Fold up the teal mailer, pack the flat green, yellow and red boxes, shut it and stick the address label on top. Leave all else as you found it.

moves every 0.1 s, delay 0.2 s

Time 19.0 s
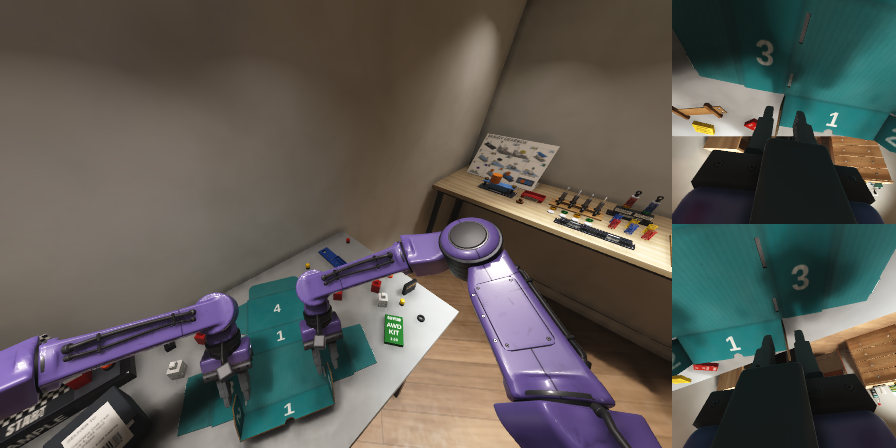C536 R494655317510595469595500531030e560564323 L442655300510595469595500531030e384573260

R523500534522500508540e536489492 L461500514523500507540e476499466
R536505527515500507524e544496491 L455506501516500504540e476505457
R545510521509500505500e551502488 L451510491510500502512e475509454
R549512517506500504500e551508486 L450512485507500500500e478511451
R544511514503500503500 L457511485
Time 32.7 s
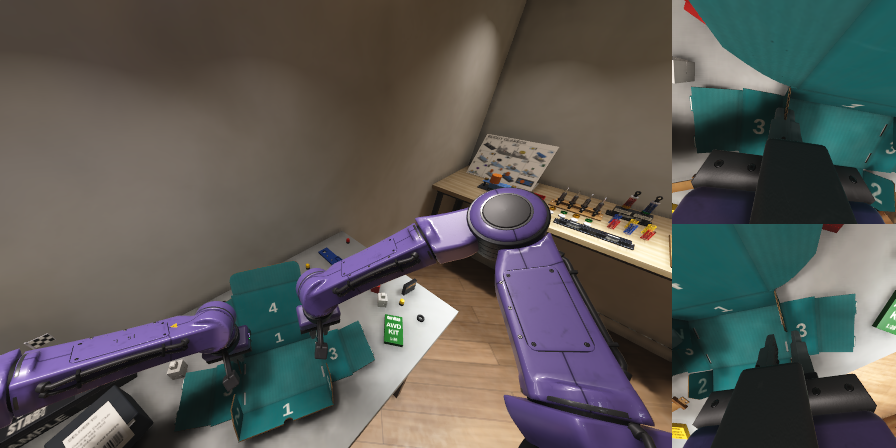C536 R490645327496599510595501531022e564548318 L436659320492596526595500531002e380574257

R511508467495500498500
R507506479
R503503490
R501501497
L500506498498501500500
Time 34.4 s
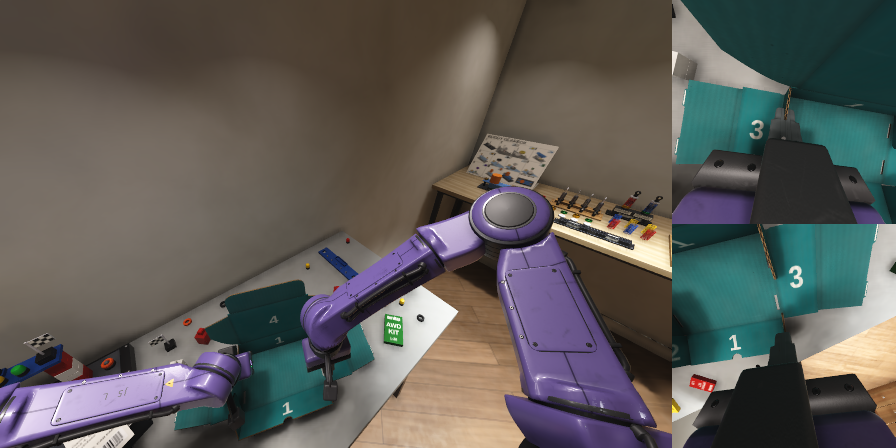C536 R495651310500600500595500531000e563548319 L437662317485586549595500531002e379577255

R493506523
R493509523 L499504501499500500500
R494510522
R494512521
R495513520e494513505
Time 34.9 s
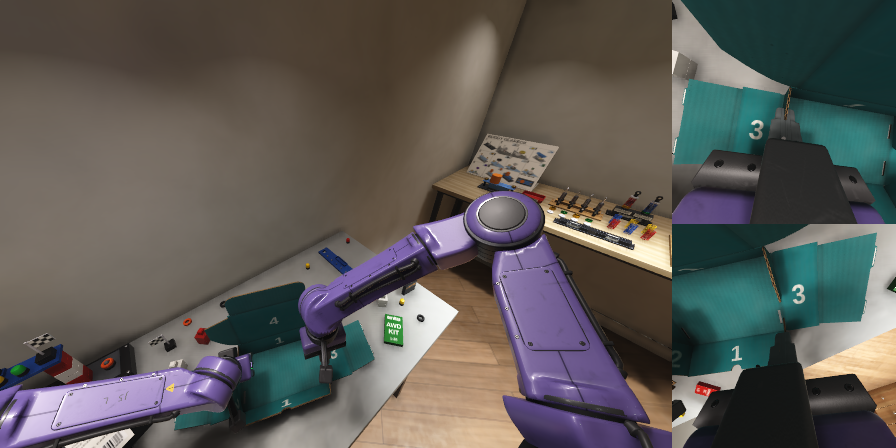C536 R492652318500600500595500531000e562551320 L437662317484586549595500531002e379577255

R494515519e495515506
R495516517
R497515512
R498513506
hold
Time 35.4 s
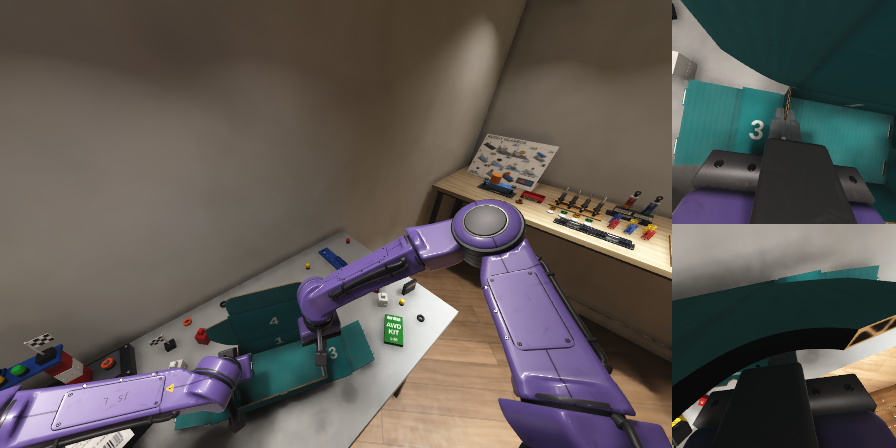C536 R490657326500600500595500531000e560557322 L437662317484586549595500531002e379577255

L499504501499500500524
hold
hold
R501509502
L500502501498500499500
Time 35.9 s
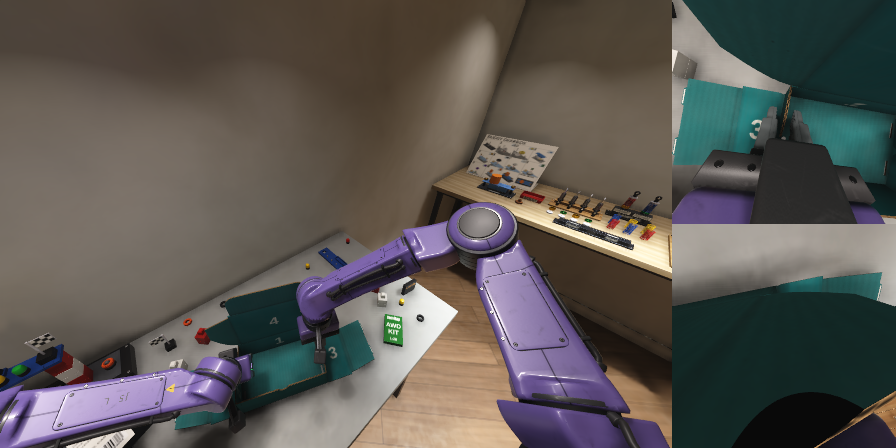C536 R489657326500600500595500531000e559557322 L437663317484586549595500531026e379578255

L501504498491500497500
L501508494483500495500
L502510490474500492500
L502511487469500491500e506495508
L503509488469500490500e506498509
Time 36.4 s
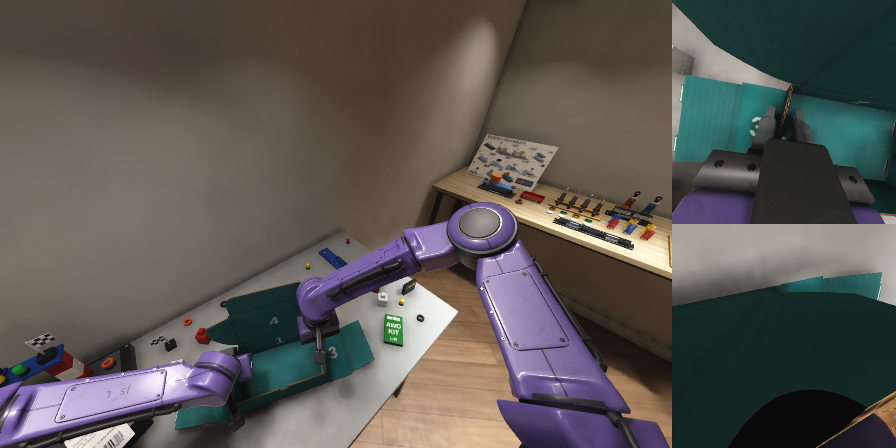C536 R489657327500600500595500531000e559557323 L437664316488592538595500531026e380576257

L503508489473500491492e507503509
L503505494482500494500
L502504498491500497482
L501500501
hold
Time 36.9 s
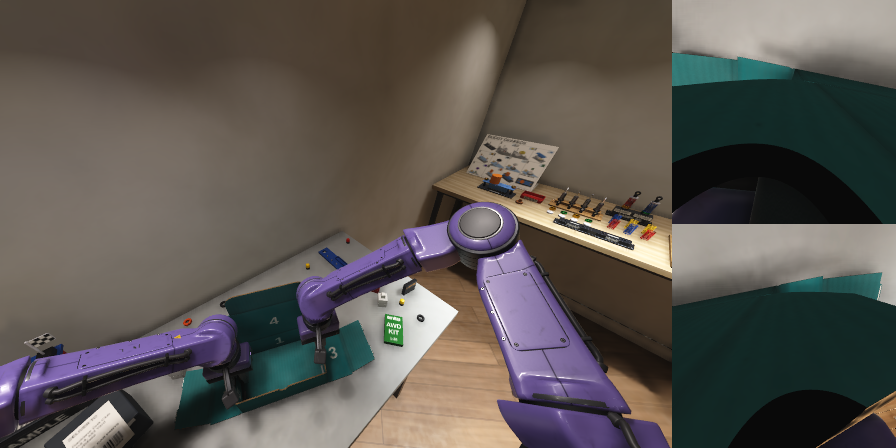C536 R489656327500600500595500531000e560556322 L438666310500600501595500530007e382574260

hold
hold
L500502501
L500503501
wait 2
R502500503
R506491504
R517483508501501502500
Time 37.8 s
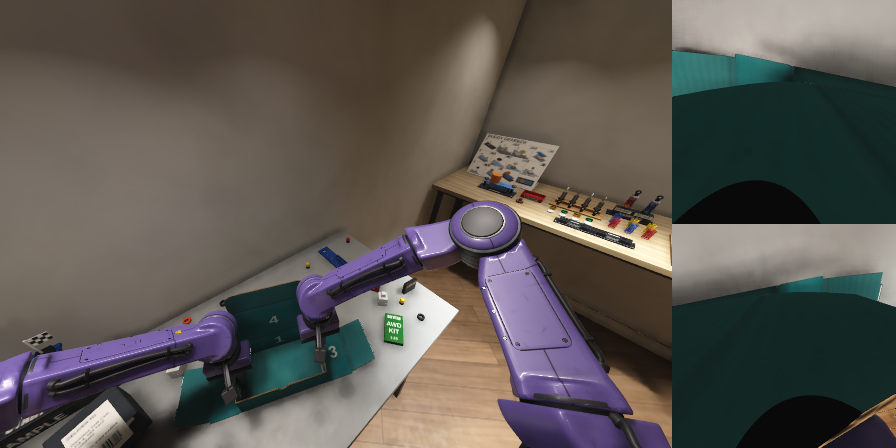C536 R489656326500600500595500531000e560556322 L438666310500600500595500531006e382575260

R530479512502501505500e545491491 L500503501
R548487518504501508500e567501487
R560498524505501510500e580511480
R565509528506501512500e583521473
R561517528507501513500e579530467
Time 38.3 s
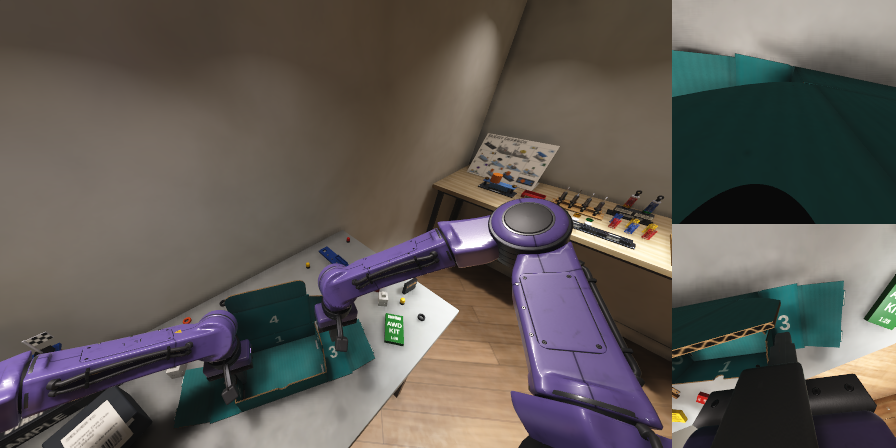C536 R507650333490599505595508530000e581554317 L439666310500600500595500530006e383574260

R549529526508501514500
R536540524507502514500
R520541517505502511500
R509533510503501507500
R501520503
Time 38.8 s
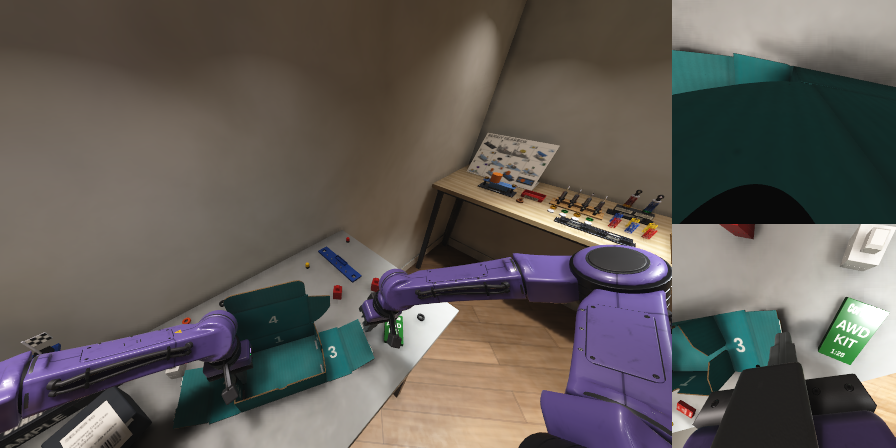C536 R525664343471594514592524529000e606568305 L438666310500600500595500531006e382574259

hold
hold
hold
R495499498498501506500
R490498497496501512500
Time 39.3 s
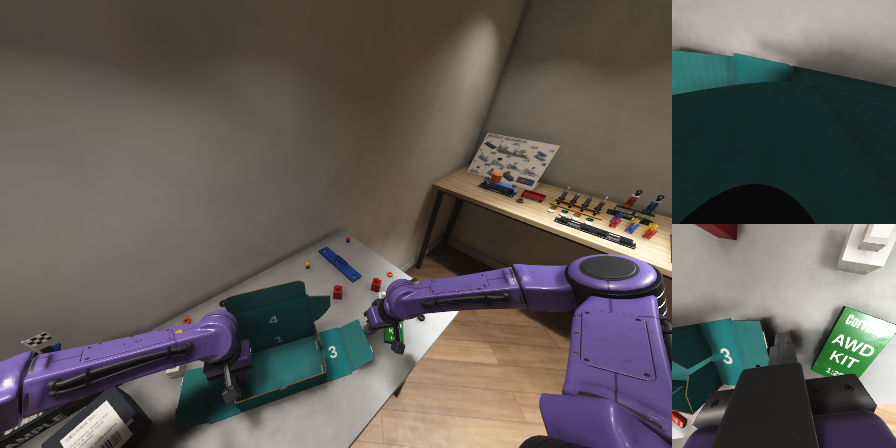C536 R525668344469594515592526529000e606570306 L439666310500600500595500531006e382574260

R487494496494501518500
R488490497493500522500
R489486497493500523500
R487486497494500522500
R483490496496500516500
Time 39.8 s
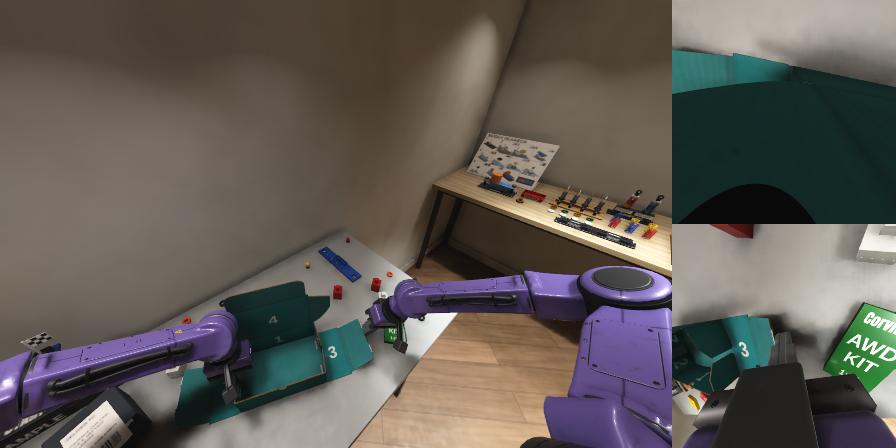C536 R520664342444582507581553525000e611575301 L438666310500600500595500531006e382574259

R480496495497500509500
R482496495499500505500
R485492496499500503514
R489486497
R489482497500500501521e501497499
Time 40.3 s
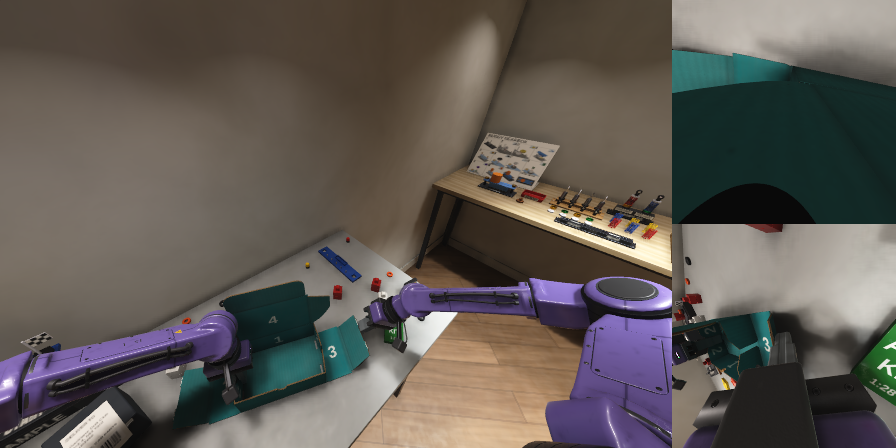C536 R513660340434575505573564522014e612577301 L439666310500600500595500530006e382574259

R487481496500500500500
R484482495500500500518
R479485494499500501500
R473488492499500502514
R467491490499500503500
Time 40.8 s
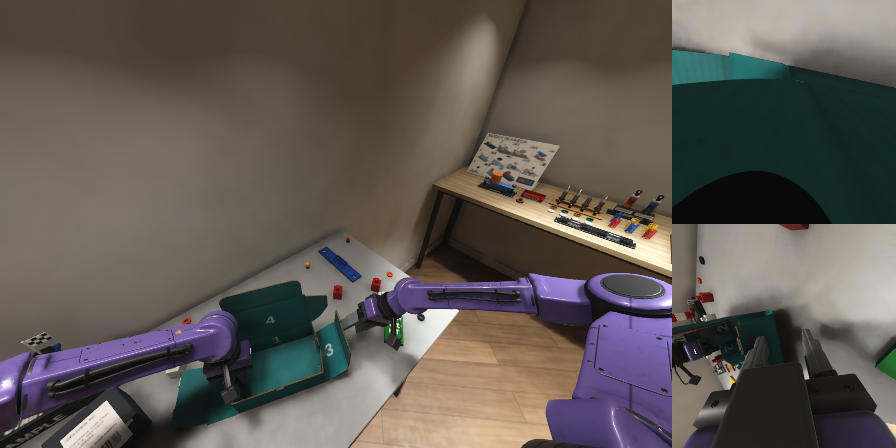C536 R508653338433574504573564523050e611574302 L438666310500600500595500531006e382575259

R462493489
R458496487e468486525
R458499487e462481526
R465503489502500495500e453471525
R475507492505501489500e450463521
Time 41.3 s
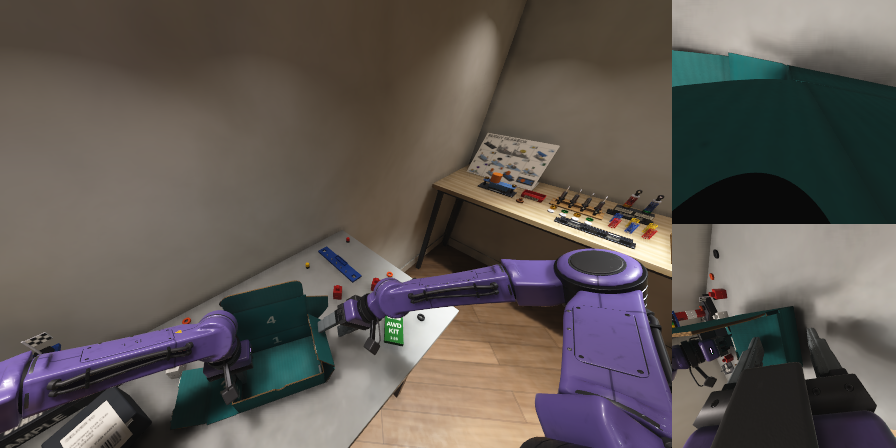C536 R491650333431572504571567522064e599568311 L438666310500600500595500530006e382574260

R485509496508502484500e453468516
R490509498510503481495
R493508501513504479500
R495509503516504478492
R497510505520504478500
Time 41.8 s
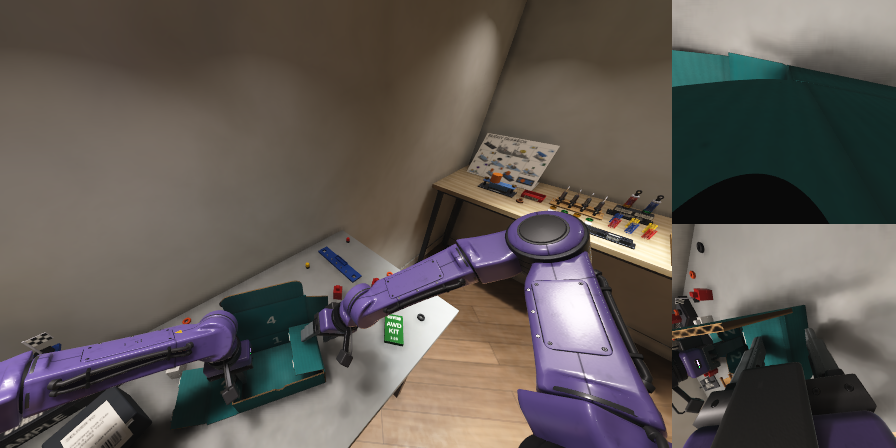C536 R484653331449585515585546526059e579557319 L438666310500600500595500531006e383575260

R499510506522504478495
R500510507524504479500
R501511508523503480493
R503518509521502485500
R506523510516501490490
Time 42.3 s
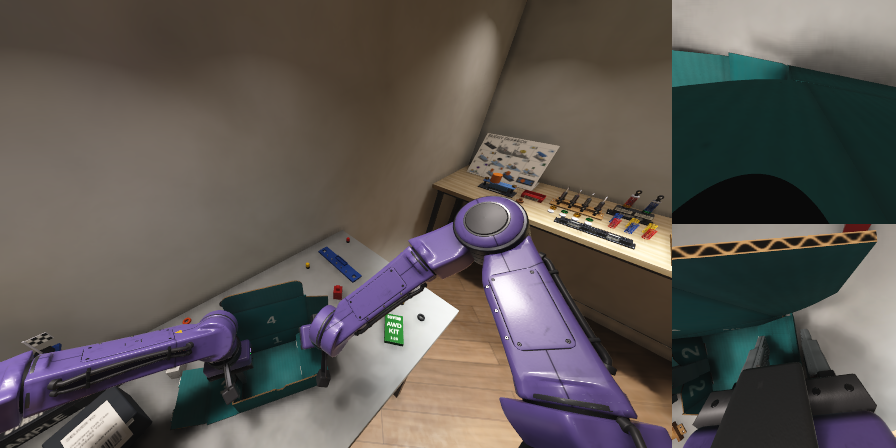C536 R483657333478586546595508530040e555553321 L439666310500600500595500531006e383575260

R507520508510500493500
R507513506505500495500
R505505503502500496500
R504502501501500498480
hold
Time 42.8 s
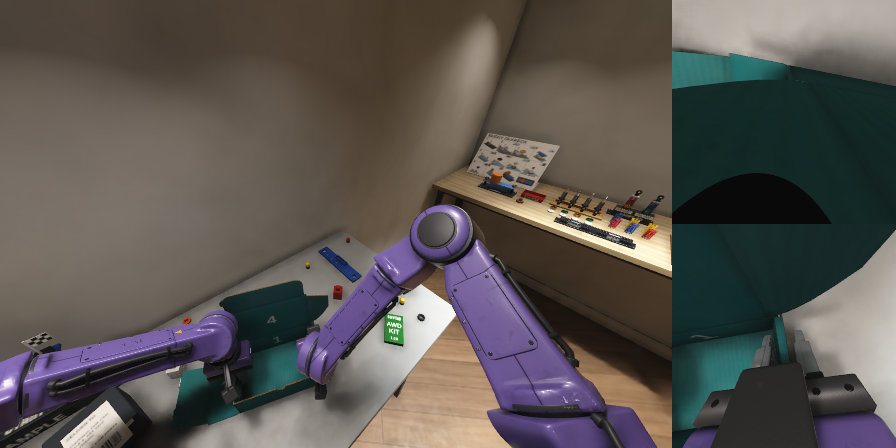C536 R486664336489580559595492529018e544556320 L439666310500600500595500531006e383575260

hold
hold
R501500502500500499495
R501503501500500499504
R501506501
R501508501
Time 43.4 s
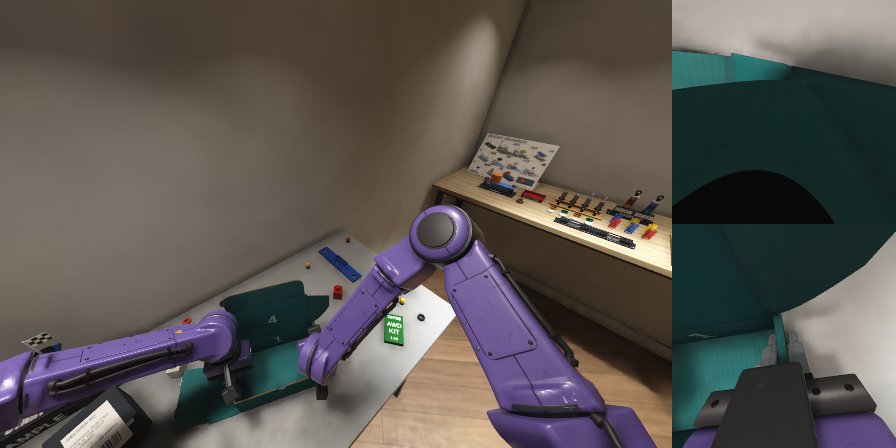C536 R486664336488580559595492530015e544556321 L439666310500600500595500531006e383575260

R501510502
R501512502
R501513503
R501513503
R501513504
